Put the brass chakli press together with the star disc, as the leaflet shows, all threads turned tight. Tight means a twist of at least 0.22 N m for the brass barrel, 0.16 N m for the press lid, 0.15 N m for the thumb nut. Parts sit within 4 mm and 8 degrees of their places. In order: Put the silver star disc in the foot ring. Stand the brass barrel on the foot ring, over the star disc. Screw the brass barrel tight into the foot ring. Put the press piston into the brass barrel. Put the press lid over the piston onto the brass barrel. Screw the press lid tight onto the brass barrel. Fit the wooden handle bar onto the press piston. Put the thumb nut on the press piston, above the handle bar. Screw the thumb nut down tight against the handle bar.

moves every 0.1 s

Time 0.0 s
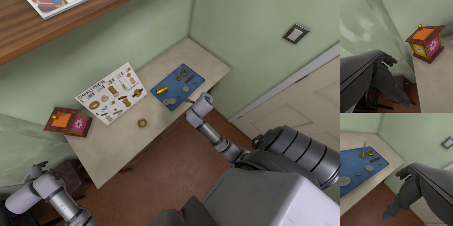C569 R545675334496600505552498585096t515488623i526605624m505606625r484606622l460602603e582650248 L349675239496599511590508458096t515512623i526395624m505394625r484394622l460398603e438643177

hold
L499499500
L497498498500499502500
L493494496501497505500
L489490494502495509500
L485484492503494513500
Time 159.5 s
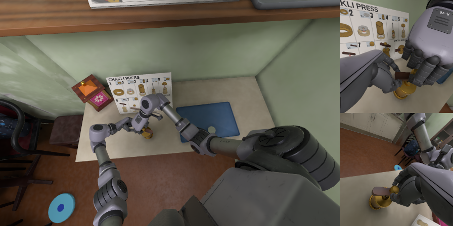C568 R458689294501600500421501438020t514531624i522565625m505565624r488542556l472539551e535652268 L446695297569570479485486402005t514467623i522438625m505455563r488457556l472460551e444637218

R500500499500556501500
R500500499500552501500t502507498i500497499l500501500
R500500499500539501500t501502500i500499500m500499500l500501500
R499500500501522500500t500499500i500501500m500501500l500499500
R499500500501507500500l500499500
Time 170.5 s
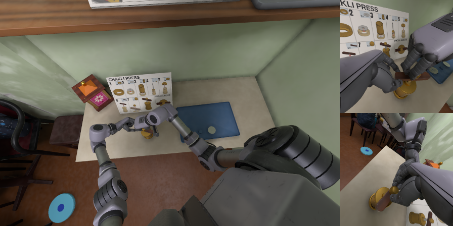C568 R458689293500600500400500502022t514528625i522565626m505564625r489540559l473538555e545656251 L446695297569570479485486402006t516467624i522438625m505455563r488457556l472460551e444637218

R500501500500494500500t500499500i500501500m500501500r500500501
R499500501500473499500i500502500m500502500 Lt507470486i498531484
R500500501500455499500t500497500i500503500m500503500 Lt507470487
R500500501500447500500i500503500m500503500 Lt507471487i498530485
R500500501499444501500t501503500i500497500m500499501r500500506l500500505
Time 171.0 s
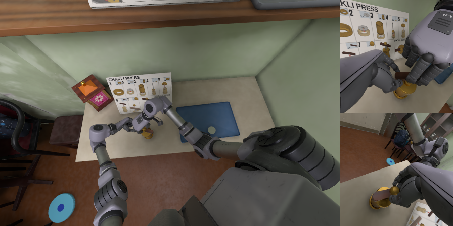C568 R458689293500600501421501439028t514525625i522568626m505568625r489540560l473538555e540654263 L446695297569570479485486402006t516468624i522438625m505455563r488457556l472460551e444637218

R499499501499443500500t501504499i500498499m500499500
R499499501500447500500t502509498i500496499m500497499r500500503l500500502
R499499500499461500500t501501500i500499500m500498500r500500502l500500501
R500499499499477500500t500501500m500499500
R500499499500490499500t499505499i500497499m500498499r500500499l500500499
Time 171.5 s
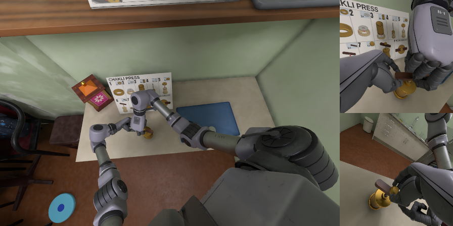C568 R458689294500600500479500402022t516528624i522566625m505565625r489540566l473538559e525646275 L446695297569570479485486402006t516468624i522438625m505455563r488457556l472460551e444637218

Rt500511497i500495498m500496498r500500497l500500497
Rt500512497
Rr500500497l500500498
Rr500500497l500500498
R500500500500503501500i500495499m500496499l500500498
R500500500500509501500r500500497l500500498
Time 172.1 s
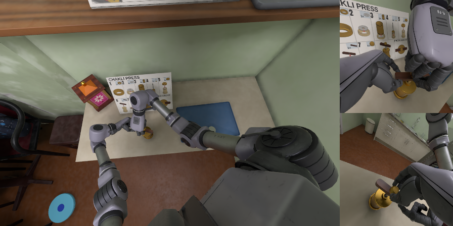C568 R458689294500600500478500402020t515530624i522565625m505564624r489540561l473538555e524645275 L446695297569570479485486402006t516468624i522438625m505455563r488457556l472460551e444637218

R500500500500527500500l500501498 Lt506471488
R500500500500545500500t501510497r500501497l500501498
R501500499500554500500
R500500499500556500500
R499500499500555500500t502510498r500501498l500501498
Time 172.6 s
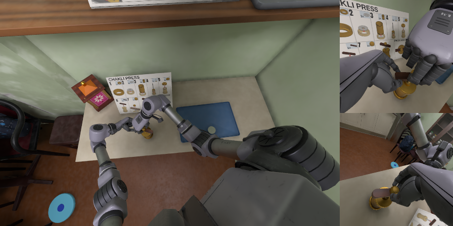C568 R458689293501600500415500447020t515530624i522565625m505564625r488541557l473539553e539653264 L446695297569570479485486402006t515468624i522438625m505455563r488457556l472460551e444637218

R499500499500552500500t502507498i500497499m500497499r500501499l500501499
R500500499500538501500t500503500i500499500m500499500
R500500500501521501500t500500499i500501500m500501500r500499501l500499501
R500500500501507500500t500499500
R500500500500494499500i500501500m500501500
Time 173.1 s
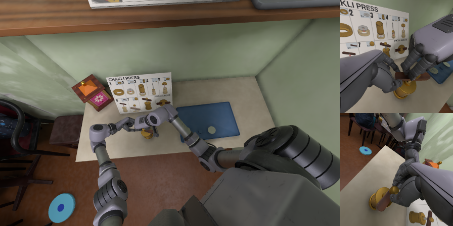C568 R458689293500600500400500502022t514528624i522566625m505565625r488541557l473539552e546656250 L446695297569570479485486402006t515468624i522438625m505455563r488457556l472460551e444637218

R500500501500473499500t500499500i500502500m500501500
R500500501500454500500t500498500i500502500m500502500
R499500501500446500500m500502500
R499500501499444500500t500502500i500499500m500499500r500499509l500499507
R499500501499443500500t501504500i500497500m500497500
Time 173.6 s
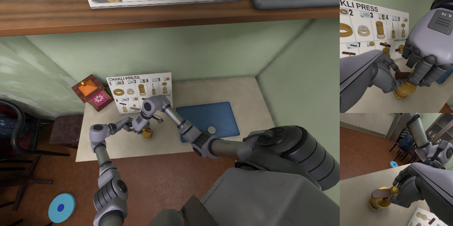C568 R458689293500600501427500431026t514526624i522568625m505567625r489540559l473538554e536652267 L446695297569570479485486402006t515468624i522438625m505455563r488457556l472460551e444637218

R500499501499446500500
R500499499499462500500t500501500i500501500m500501500
R500499499499478499500t500505499i500499500m500499500r500501499
R500500500500493499500t500509498i500497499m500497499r500500497l500500498
R500500500500506500500t501511497i500495499
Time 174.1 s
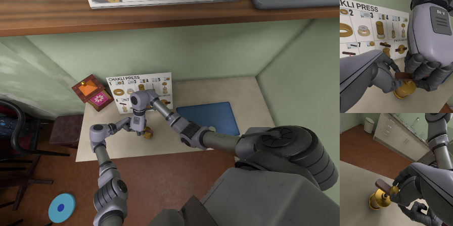C568 R458689294500600500478500403021t515529624i522566625m505565625r489540565l473537559e524645275 L446695297569570479485486402006t515468624i522438625m505455563r488457556l472460551e444637218

R500500499500526500500t500507498i500496499r500500497l500500497
R500500499500545500500r500500497
R501500499500554500500t501507498m500497499l500500498
R500500499500556500500t502509498i500496499m500496499r500500497l500500498
R500500499500555501500t502510498l500500498
